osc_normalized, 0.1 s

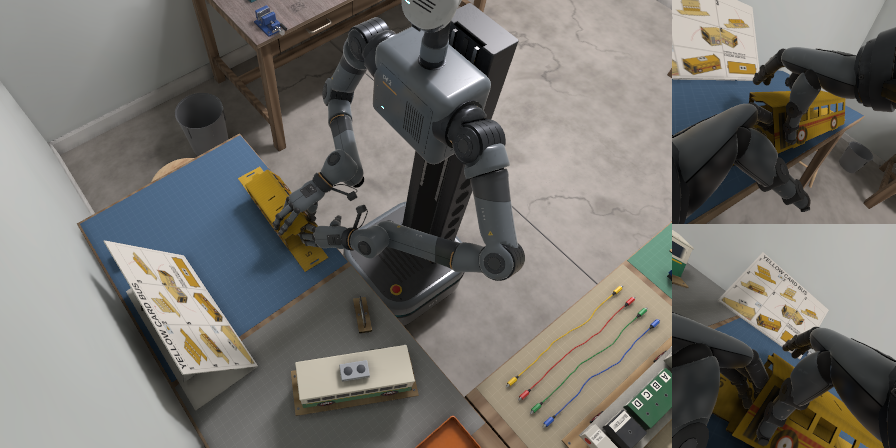R 474 -27 79, 43 2 -90, 90 -1 43, 96, tips 17 -19 117, 29 106 123, 6 107 124, -13 40 66. L 402 -8 38, -23 -75 -62, -95 32 -3, 96, tips 17 13 122, 29 -106 124, 6 -107 125, -18 -107 121. Base. Camera 815 711 1430, -28 -43 -86, -82 57 -2

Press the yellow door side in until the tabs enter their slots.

[0.000, 0.000, 0.000, 0.000, 0.000, 0.000, -1.00, 0.000, 0.000, 0.000, 0.000, 0.000, 0.000, 0.000, 0.000, 0.000, 0.000, 0.000, 0.000, 0.000, 0.000, 0.000, 0.000, 0.000, 0.000, -1.00, 0.000, 0.000, 0.000, 0.000, 0.000, 0.000, 0.000, 0.000, 0.000, 0.000, 0.000, 0.000, 0.000, 0.000, 0.000]
